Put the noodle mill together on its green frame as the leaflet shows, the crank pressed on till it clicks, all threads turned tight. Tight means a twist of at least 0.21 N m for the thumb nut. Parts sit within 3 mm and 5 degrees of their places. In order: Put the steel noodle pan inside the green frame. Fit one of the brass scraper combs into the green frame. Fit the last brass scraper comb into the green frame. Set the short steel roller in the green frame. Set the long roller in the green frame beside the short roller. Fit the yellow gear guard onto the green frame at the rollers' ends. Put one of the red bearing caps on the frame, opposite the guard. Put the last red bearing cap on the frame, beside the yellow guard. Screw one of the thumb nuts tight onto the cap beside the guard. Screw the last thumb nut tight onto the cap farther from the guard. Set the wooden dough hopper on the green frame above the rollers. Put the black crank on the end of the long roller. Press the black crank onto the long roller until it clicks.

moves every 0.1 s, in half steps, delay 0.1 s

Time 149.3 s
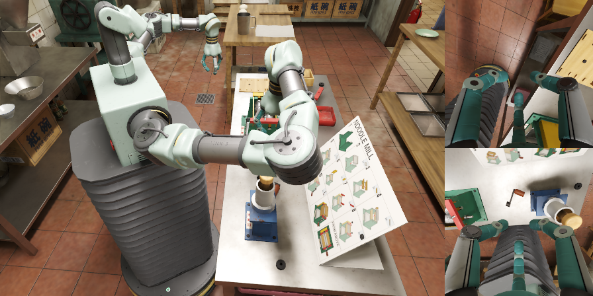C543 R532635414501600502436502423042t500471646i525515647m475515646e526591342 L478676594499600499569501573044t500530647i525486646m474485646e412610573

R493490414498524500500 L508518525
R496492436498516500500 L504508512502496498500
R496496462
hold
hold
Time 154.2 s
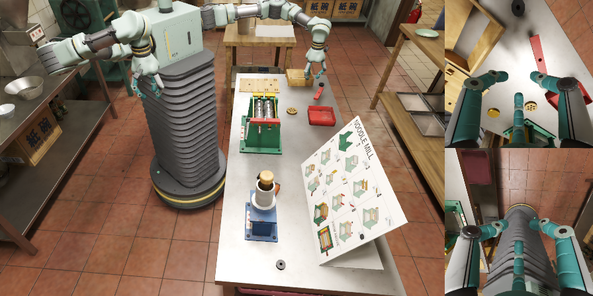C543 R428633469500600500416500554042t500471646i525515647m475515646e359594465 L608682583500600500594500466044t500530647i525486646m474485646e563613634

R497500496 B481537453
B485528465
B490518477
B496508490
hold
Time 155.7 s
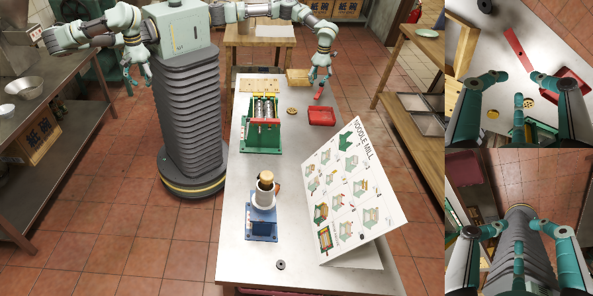C543 R415633491500600500427500568042t500471646i525515647m475515646e348594495 L612682572500600500587500450044t500530647i525486646m474485646e575613631

hold
hold
L513514504500498500500
L527528508
L536538511500496500500
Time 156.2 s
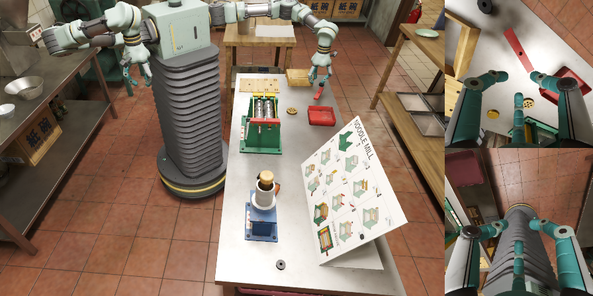C543 R415633491500600500427500568042t500471646i525515647m475515646e347594495 L613682572500600500587500450044t500530647i525486646m474485646e575613631

L536536513
L524522511
L511510508500498500500
hold
L498498502
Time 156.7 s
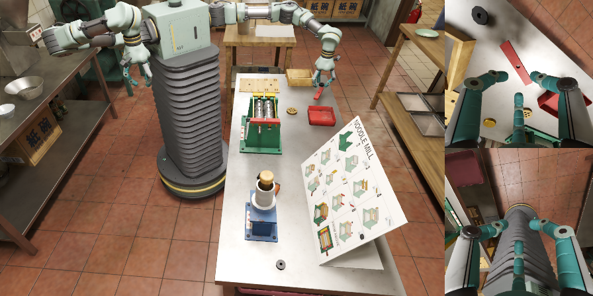C543 R415633491500600500427500568042t500471646i525515647m475515646e347594495 L619688573500600500588500452044t500530647i525486646m474485646e575616628

hold
hold
hold
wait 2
L499516508
L500536516
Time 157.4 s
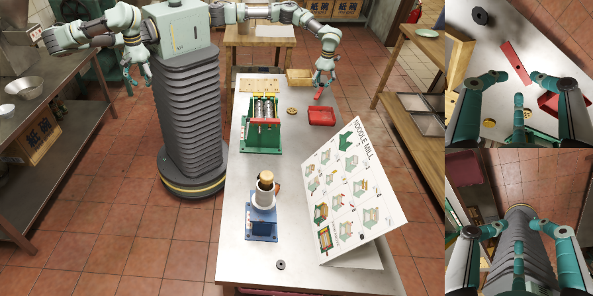C543 R415633491500600500427500568042t500471646i525515647m475515646e347594495 L619689573500600500588500452044t500530647i525486646m474485646e575617628

L501556518
L500564514
L499564508
L499558504500502498500
L498538502
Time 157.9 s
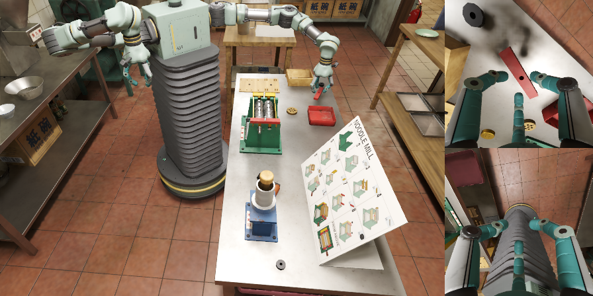C543 R415633491500600500427500568042t500471646i525515647m475515646e347594495 L619700576500600500588500452044t500530647i525486646m474485646e575622628

L498520502
hold
Lt500496500i497502500m503502500
Lt500495500i496502500m504502500
Lt500495500m504502500
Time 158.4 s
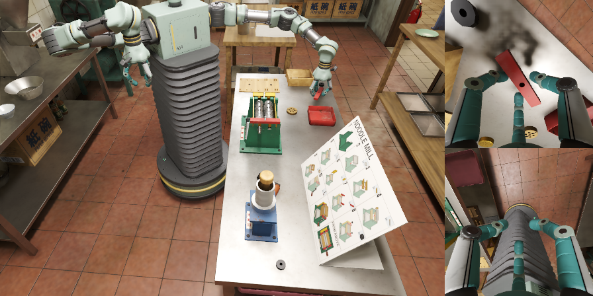C543 R415633491500600500427500568042t500471646i525515647m475515646e347594495 L619704576500600500587500451041t500528646i524486646m475486646e575624627

Lt500495500i496502500m504502500
Lt500495500i496502500m504502500
Lt500495500i496502500m504503500
Lt500501500i496503500m500501500
Li496503500m499500500
Li495504500
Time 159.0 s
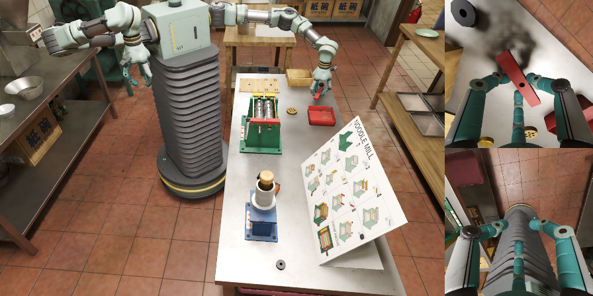C543 R415633491500600500427500568042t500471646i525515647m475515646e347594495 L620704576500600500587500451031t500523647i519488647m480488647e575624627

Lt500494498i495504497m506504498
Lt500483493i484511490m519511491
Lt500474487i474516481m528517482
Lt500472485i474518480m526518481
Lt500470483i483518485m515517487
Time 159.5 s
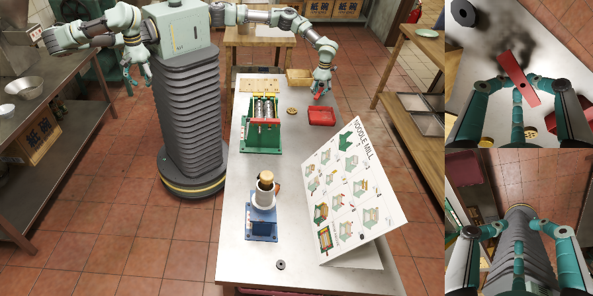C543 R415633491500600500427500568042t500471646i525515647m475515646e347594495 L620704576500600500587500451016t500523646i508491643m492490642e575624627

Lt500472485i482516485m517515486
hold
hold
L491470497
L482444490500502500500
L460416476500508500500
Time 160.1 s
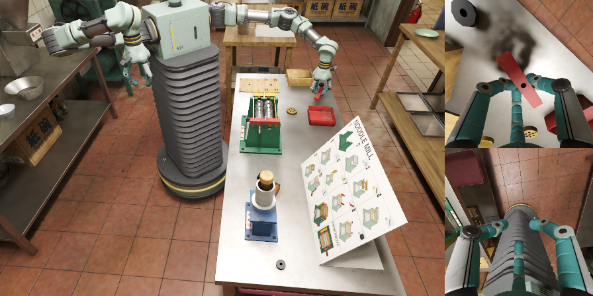C543 R415633491500600500427500568042t500471646i525515647m475515646e347594495 L619703576500600500587500451013t500522646i505491641m494491641e575624628

L436404461500516500500
L413402446500528500500
L400406438500536500500
L391412431500544500500
L388418430500548500500
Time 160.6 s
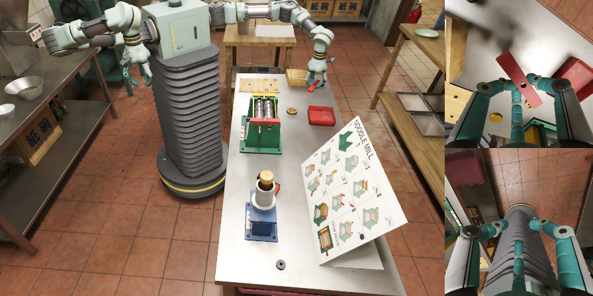C543 R415633491500600500427500568042t500471646i525515647m475515646e347594495 L608687568500600500581500441013t500522646i505491641m494491641e575615630

L384424428500550500500
L384428428500550500500
L382432427500550500500
L382436425500552502500i483517485
L380440425500552502500
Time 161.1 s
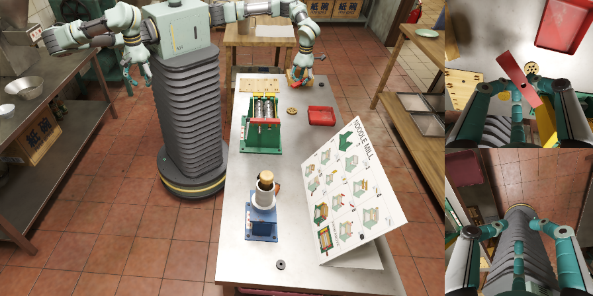C543 R415633491500600500427500568042t500471646i525515647m475515646e347594495 L584672553501600500555499416013t500522646i505491641m494491641e574607624

L379442423500552502500
L379444423500550500500
L377448423500550500500e468456408
L379452423500550500500e463460404
L380460427500550500500
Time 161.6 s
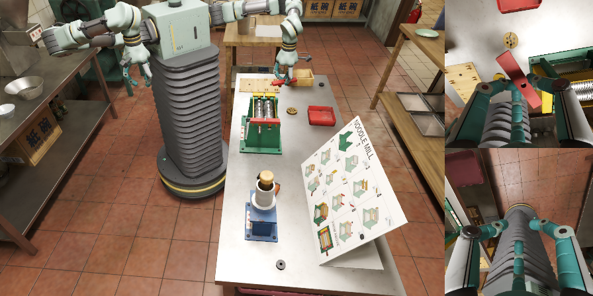C543 R415633491500600500427500568042t500471646i525515647m475515646e347594495 L563663539500600500526500404013t500523646i505491641m494491641e570600609

L391468431500546500500
L404480442500538500500
L429496456500528502500
L449508471498520502500
L472510486
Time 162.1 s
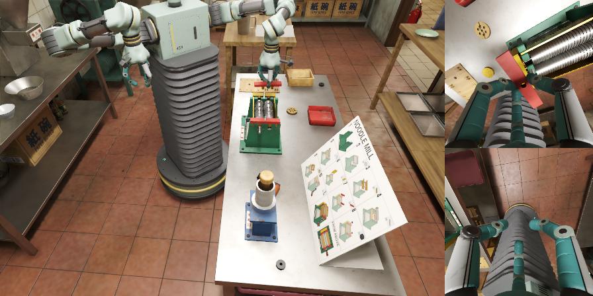C543 R415633491500600500427500568042t500471646i525515647m475515646e347594495 L543658525501600501497501400013t500523646i505491641m494491641e563595593

L487506494498506500500t500472484i484518485m517516486
hold
hold
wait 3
L501496506
hold
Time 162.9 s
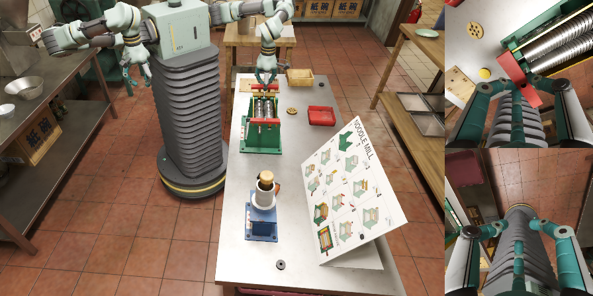C543 R415633491500600500427500568042t500471646i525515647m475515646e347594495 L539659523500600500492500400013t500523646i505491641m494491641e562596590

L503498506
hold
hold
L501496504
hold
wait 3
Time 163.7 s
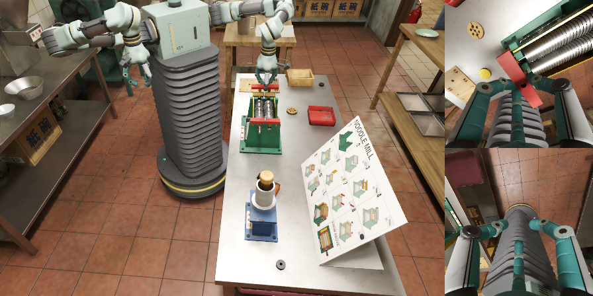C543 R415633491500600500427500568042t500471646i525515647m475515646e347594495 L539660523500600500492500400013t500523646i505491641m494491641e562596590

hold
L498498502498500500500
L498500500494500501500
L498502498490500501500
L500504498488502502500
L500504498488502502500t500471484i485518486m516516486
L500506498488502502500
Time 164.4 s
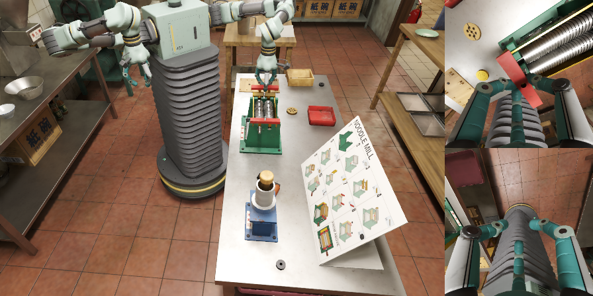C543 R415633491500600500427500568042t500471646i525515647m475515646e347594495 L539661523500600496492496400013t500523646i505491641m494491641e563597591

L499504496488502502500
L499506496488502502500
L500508498490502501500
L498510500492500501500
L500510500494500501500
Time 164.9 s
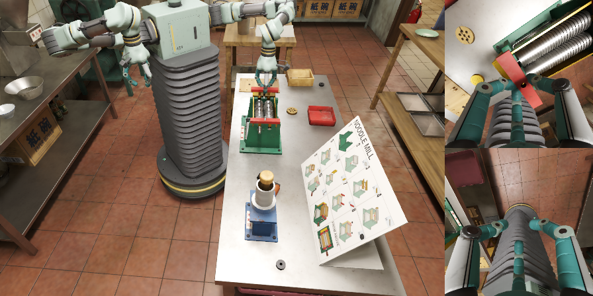C543 R415633491500600500427500568042t500471646i525515647m475515646e347594495 L539663521499599489491488401013t500523646i505491641m494491641e565600594

L500510500
L500512502
L498512502498500500500
L499512504
L499512504
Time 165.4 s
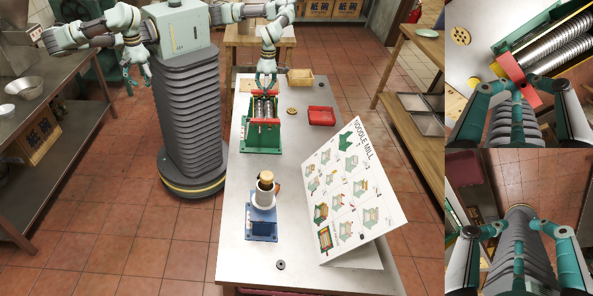C543 R415633491500600500427500568042t500471646i525515647m475515646e347594495 L539666521498599486491486401013t500523646i505491641m494491641e566602595

L501512504
L501512504
L501512504
L500512502i485519486m515517487
L498510502
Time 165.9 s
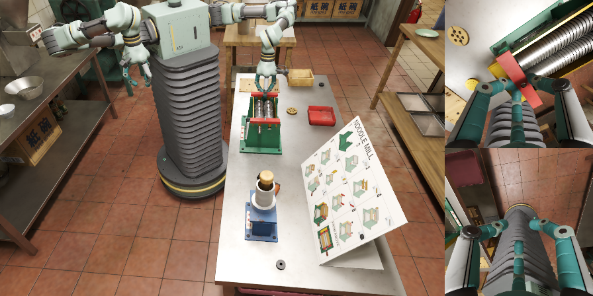C543 R415633491500600500427500568042t500471646i525515647m475515646e347594495 L539668521498599486491486401013t500523647i505492641m494492641e566604595

L499508504
L501494504
hold
hold
Lt500472485i481516484m518515485
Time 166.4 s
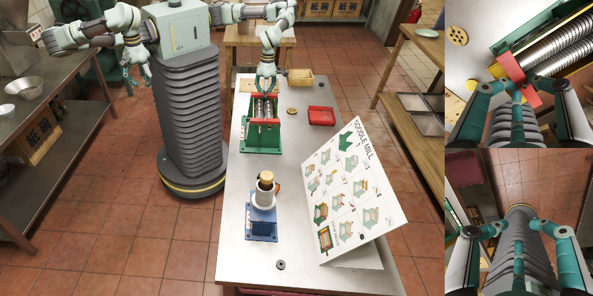C543 R415633491500600500427500568042t500471646i525515647m475515646e347594495 L539669521498599486491486401013t500523647i505492642m494492642e566605595

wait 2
L499494504
hold
L499494506
L499494506500502500500
hold
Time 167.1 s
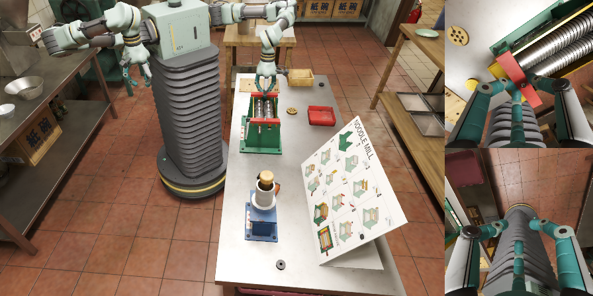C543 R415633491500600500427500568042t500471646i525515647m475515646e347594495 L539668521498599486491486401013t500523647i505491642m494491642e566605595

hold
hold
L501498506
L501502506
L501506506
L501508506
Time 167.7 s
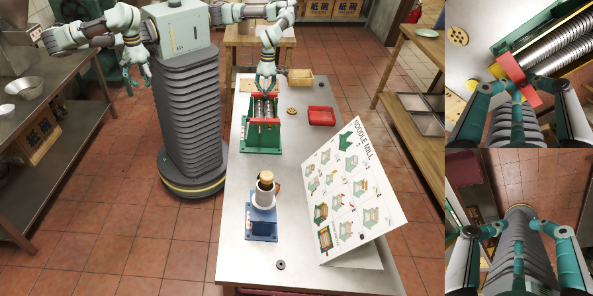C543 R415633491500600500427500568042t500471646i525515647m475515646e347594495 L539668521498599486490486402013t500523647i505491642m494492641e566604595

L499508506
L501496504500500500500
hold
hold
hold
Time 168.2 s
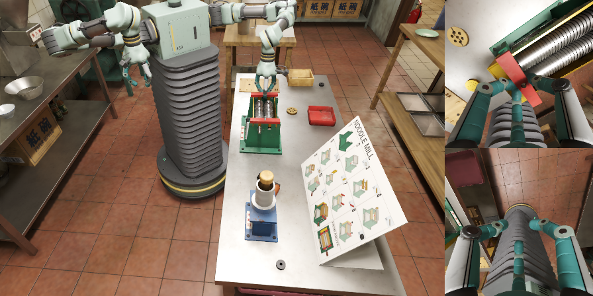C543 R415633491500600500427500568042t500471646i525515647m475515646e347594495 L539669521499599486490486402013t500523647i505491642m494492642e566605595

hold
hold
L499496504500498500500
L498496502i483517485
L498496500
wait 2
L500496502
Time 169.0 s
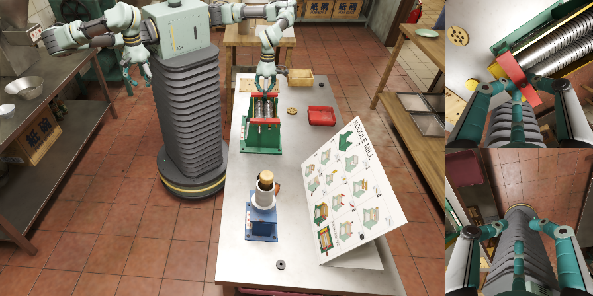C543 R415633491500600500426500568042t500471646i525515647m475515646e347594495 L539669521499599486491486401013t500523647i505491642m494491642e566604594

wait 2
L500498502
L500502502
L500506502
L498506502
hold
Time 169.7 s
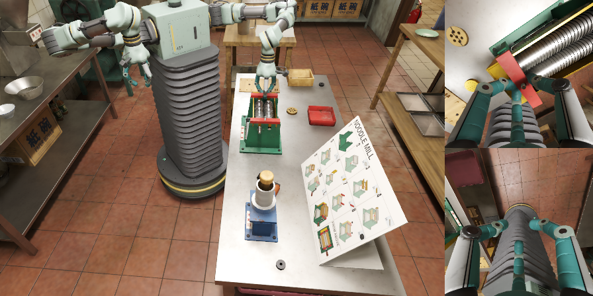C543 R415633491500600500427500568042t500471646i525515647m475515646e347594495 L539669520499599486491486401013t500523647i505491642m494491642e566605594

L499500504
hold
hold
Lt500481492i488511491m512511491
Lt500495498i497503498m503503498
Lt500501500i501500500m499500500
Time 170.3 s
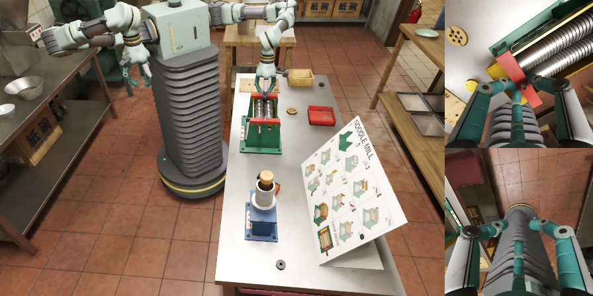C543 R415633491500600500427500568042t500471646i525515647m475515646e347594495 L539670521499599486491486401013t500523647i505491642m494491642e566605594

Lt500502499i502499500m498499500
L500500502t500502499i503498500m497498500
Lt500504499i507496501m493497501
Lt500506500i516494504m486495504
Lt500503500i520493505m482494505
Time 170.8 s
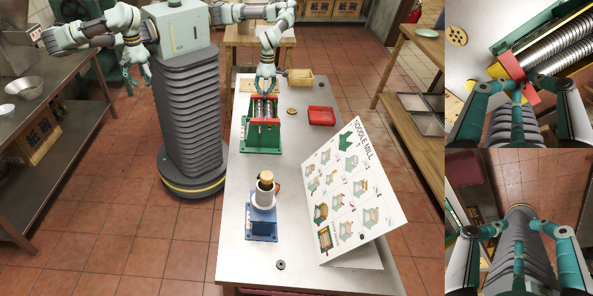C543 R415633491500600500427500568042t500471646i525515647m475515646e347594495 L539670521499599486491486401020t500527646i508490641m491490641e566605594

Lt500499500i521493505m480494505
Lt500498500i519495505m482494505
Li517495504m484495504
L501506504i514496504m487495504
hold
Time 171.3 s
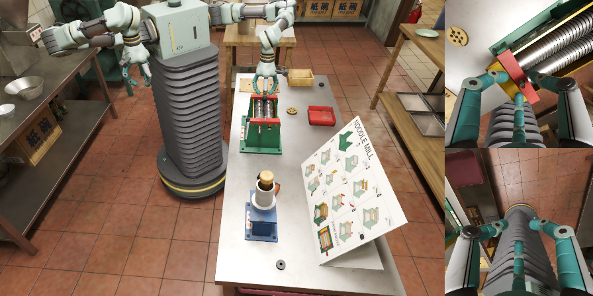C543 R415633491500600500427500568042t500471646i525515647m475515646e348594495 L539669520499599486491486401043t500529647i526486645m474486645e566605594

L501508504i509496503
L501508504i507496503m492496503
L501508504i505497503m494496503
L501508504i503497502m496496502
Li501498501m498497502
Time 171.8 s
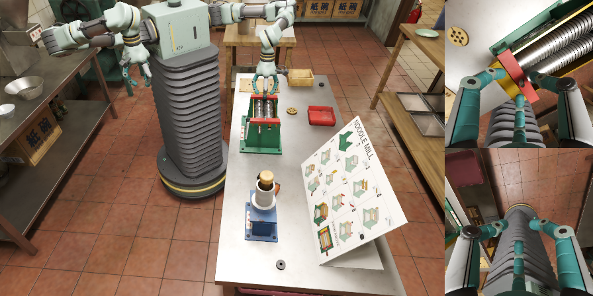C543 R415633491500600500427500568042t500471646i525515647m475515646e348594495 L539668520499599486491486401051t500529647i532484648m469485647e566604594

Li499498501m499497501
Li498498501m501498501
Li497498500m502498501
Li495499500m503498501
Lt500501500m503498500
L505492507i495499499m504498500
L510470511500498500500i496499499m505498500
L533458531500488502500i497499499m505498500
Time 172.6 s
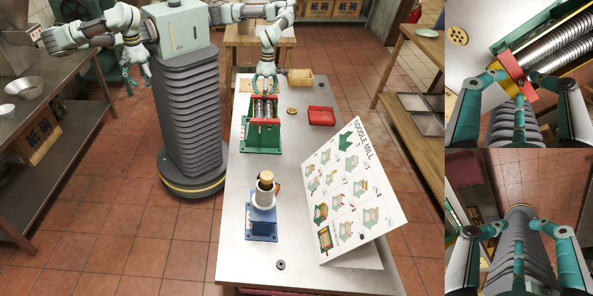C543 R415633491500600500427500568042t500471646i525515647m475515646e348594495 L539668520499599486491486401048t500530647i528484648m470484648e566604594

L561456558499476504500i499501499m502501499
L587474584501454506500i500502500m500502499
L602494600503434508500m500502499
L608512603506412511500
L610522603506396513500
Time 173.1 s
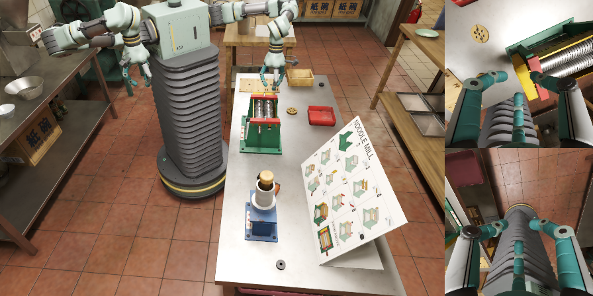C543 R415633491500600500427500568042t500471646i525515647m475515646e347594495 L550662531499599486510487401044t500530647i526485647m474484647e570602607

L610528601506384513500
L610532601506380513500
L608534601506378511500
L608536601508378511500
L606538599508378511500
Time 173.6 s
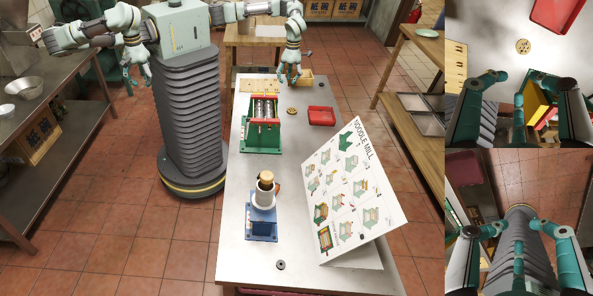C543 R415633491500600500427500568042t500471646i525515647m475515646e347594495 L570667548498599489570493429044t500530647i526485647m474484647e574609627

L606540599507378509500
L606542599507378509500
L606542599507378507500
L606542599507378505500
L606542599507378505500
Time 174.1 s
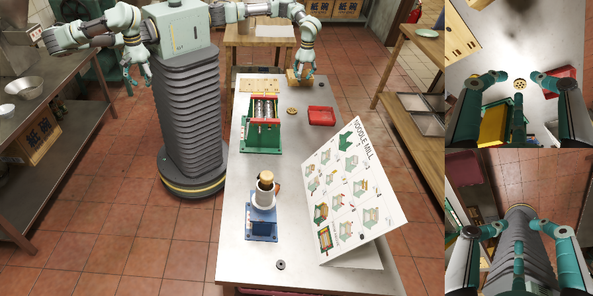C543 R415633491500600500427500568042t500471646i525515647m475515646e347594495 L593676569498600493599502511044t500530647i526485647m474485647e574615641

L606544597505378503500e498520527
L604544598505378503500e499516518
L603544596505378503500
L601544596506380501500
L594542589506390501500
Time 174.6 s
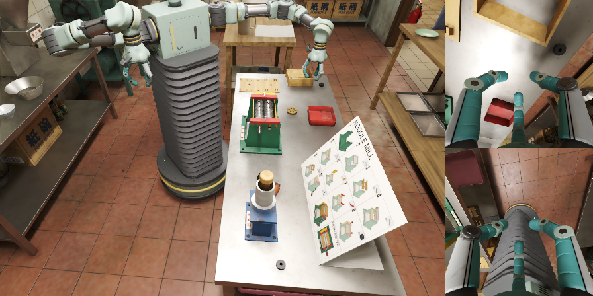C543 R415633491500600500427500568042t500471646i525515647m475515646e348594495 L614685588499600496559503581044t500530647i526485647m474485647e574619648

L583538579506402499500
L566530563504424499500
L550520547502446500500
L529512530502468500500
L515504516
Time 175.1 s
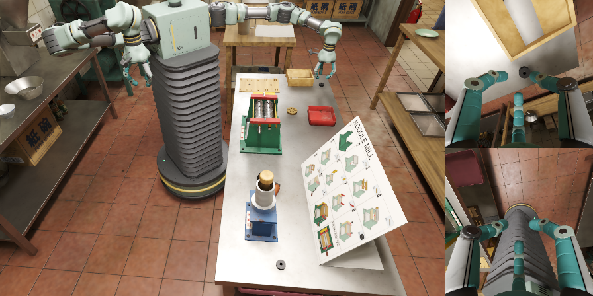C543 R415633491500600500427500568042t500471646i525515647m475515646e348594495 L630693603499600499500501600044t500530647i526485647m474485647e574623644

hold
L501496504500498498500
hold
hold
L496496501
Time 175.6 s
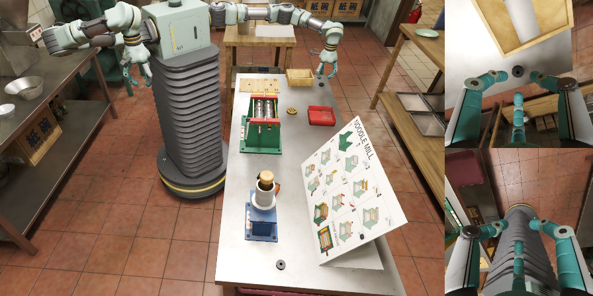C543 R415633491500600500427500568042t500471646i525515647m475515646e348594495 L632694605500600500493500600044t500530647i526485647m474485647e574623643

hold
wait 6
L496496499
hold
hold
hold
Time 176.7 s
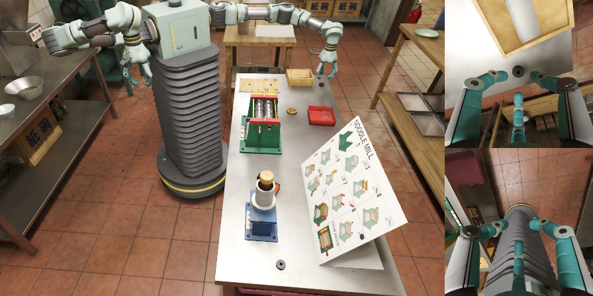C543 R415633491500600500427500568042t500471646i525515647m475515646e348594495 L632694604500600500493500600044t500530647i526485647m474485647e574623644

L496496501
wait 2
L498514500
L498532498
L498550498
L496556499502500500500
L498554498
